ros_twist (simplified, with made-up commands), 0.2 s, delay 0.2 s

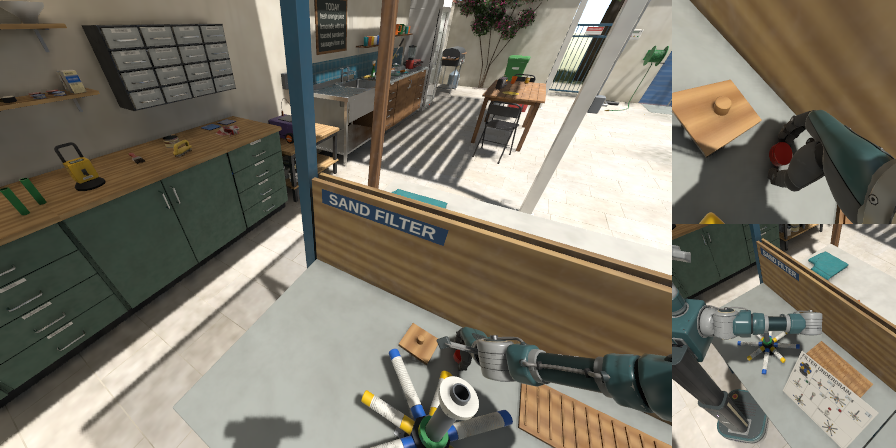R 454 -417 15, 0 1 -100, 90 -45 -1, 48, tips 15 15 125, 24 78 125, 6 78 125, -10 40 66, -21 39 60. Base. Camera 139 -19 768, 79 -11 -61, -14 -99 0

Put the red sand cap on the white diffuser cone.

twist: {linear: {x: 0.000, y: 0.000, z: 0.000}, angular: {x: 0.00, y: 0.00, z: 0.00}}
gripper: {position: 0.045}
thumb: {thumb_x: 0.000, thumb_y: -0.036, thumb_z: 0.005}
index: {index_x: 0.005, index_y: 0.018, index_z: 0.000}
middle: {middle_x: 0.000, middle_y: 0.018, middle_z: 0.005}
ring: {ring_x: 0.000, ring_y: 0.000, ring_z: 0.013}
little: {little_x: 0.000, little_y: 0.000, little_z: 0.013}
cmd_vel: {linear: {x: 0.000, y: 0.000}, angular: {z: 0.00}}
